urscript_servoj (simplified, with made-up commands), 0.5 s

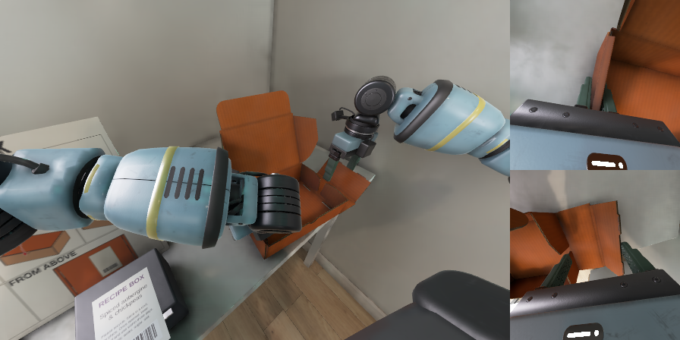R joints 123 66 -76 102 94 -100 26, 507 -382 70, 0 5 -100, 18 -98 -5, 91. L joints 138 -5 -103 101 72 -88 120, 471 -85 19, 50 9 -86, 19 -98 1, 13. Torso joints 261. Base. Head -19 40. Camera 235 -27 391, 72 -25 -65, -33 -94 0
right: servoj([2.1399, 1.1569, -1.3220, 1.7831, 1.6368, -1.7420, 0.4506])
right: rq_move(44)
left: servoj([2.4004, -0.0942, -1.7976, 1.7615, 1.2510, -1.5287, 2.0871])
left: rq_move(224)
set_torso([0.261])
set_base([0.000, 0.000, 0.0000])
set_head([-0.3340, 0.7055])

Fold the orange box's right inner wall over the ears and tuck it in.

right: servoj([2.0442, 1.1981, -1.3290, 1.6886, 1.5899, -1.6552, 0.3043])
right: rq_move(46)
left: servoj([2.3881, -0.1145, -1.8403, 1.7528, 1.2095, -1.5274, 2.1144])
set_base([0.000, 0.000, -0.0001])
